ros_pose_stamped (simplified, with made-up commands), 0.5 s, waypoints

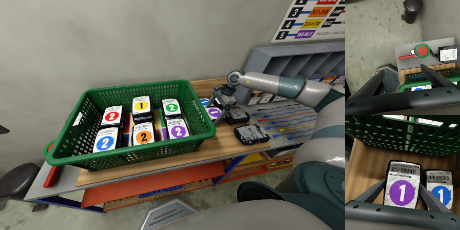R 535 -419 71, 3 25 -97, 99 -12 0, 118. L 444 435 295, 0 0 -100, 99 -12 0, 128. Base. Head -18 46. Camera 132 -26 595, 66 -22 -72, -31 -95 0
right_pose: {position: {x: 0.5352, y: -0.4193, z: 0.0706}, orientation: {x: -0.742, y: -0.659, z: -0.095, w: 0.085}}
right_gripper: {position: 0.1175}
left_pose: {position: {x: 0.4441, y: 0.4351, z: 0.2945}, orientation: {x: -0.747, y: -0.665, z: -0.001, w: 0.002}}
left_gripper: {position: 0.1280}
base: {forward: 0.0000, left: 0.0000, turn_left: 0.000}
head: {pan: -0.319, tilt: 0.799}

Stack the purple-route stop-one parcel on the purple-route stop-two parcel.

right_pose: {position: {x: 0.5303, y: -0.4021, z: 0.2503}, orientation: {x: -0.776, y: -0.618, z: -0.099, w: 0.080}}
right_gripper: {position: 0.1074}
left_pose: {position: {x: 0.4432, y: 0.4356, z: 0.2947}, orientation: {x: -0.747, y: -0.665, z: -0.001, w: 0.001}}
base: {forward: 0.0000, left: -0.0001, turn_left: 0.000}
head: {pan: -0.316, tilt: 0.800}
